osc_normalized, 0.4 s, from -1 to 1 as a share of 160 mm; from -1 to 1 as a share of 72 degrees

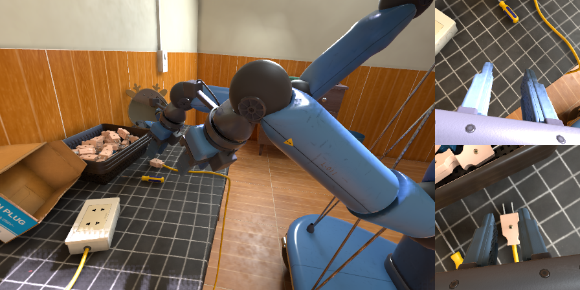R 724 -69 570, 47 -16 -87, -31 -95 0, 28. L 545 146 666, 48 -43 -76, -67 -74 0, 36. Camera 450 513 879, 12 -91 -40, -99 -16 7

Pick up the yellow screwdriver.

[-0.002, 0.019, 0.013, 0.000, 0.001, 0.015, 0.40, 0.000, 0.000, 0.000, 0.000, 0.000, 0.000, 0.23]
